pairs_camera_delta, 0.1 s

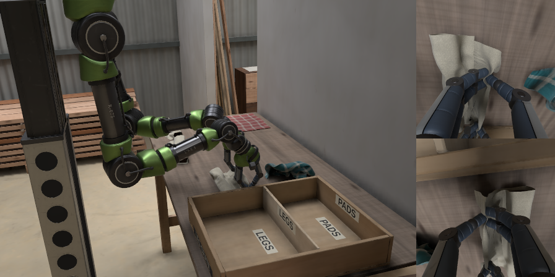R 144 169 1347, 11 92 37, -96 19 -19, 0, tips 0 -8 143, 12 6 145, -12 7 145. L 111 116 1488, 11 92 36, 96 -20 20, 0, tips 0 9 146, 12 -3 147, -12 -4 147. Base. Camera 685, -4 -94 -35

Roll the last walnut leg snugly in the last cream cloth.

R: position x=-11 y=-12 z=-7 rotation rx=+0.5 ry=+0.8 rz=-2.3 thumb thumb_x=+0 thumb_y=+1 thumb_z=+0 index index_x=+0 index_y=-1 index_z=+0 middle middle_x=+0 middle_y=-2 middle_z=-1 | L: position x=-13 y=-11 z=-7 rotation rx=+0.5 ry=+0.7 rz=-1.8 thumb thumb_x=+0 thumb_y=-9 thumb_z=-4 index index_x=+0 index_y=+8 index_z=-4 middle middle_x=+0 middle_y=+7 middle_z=-3 | base forward=+0 left=+0 turn_left=+0.0
